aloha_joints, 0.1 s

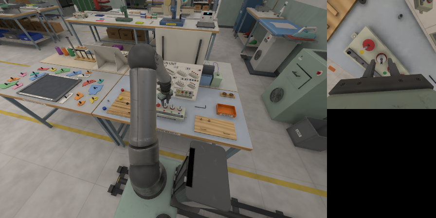R joints 74 38 -14 103 13 40 -58, 89 -515 81, 0 0 -100, -60 -80 0, 37. Torso joints 509. Base. Camera -48 76 736, 16 -62 -77, -97 -25 0
[1.289, 0.665, -0.244, 1.802, 0.229, 0.704, -1.014, 0.33, 0.509, 0.000, 0.000, 0.000]

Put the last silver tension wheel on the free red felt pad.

[1.279, 0.618, -0.258, 1.792, 0.213, 0.761, -1.001, 0.33, 0.509, 0.000, 0.000, 0.000]
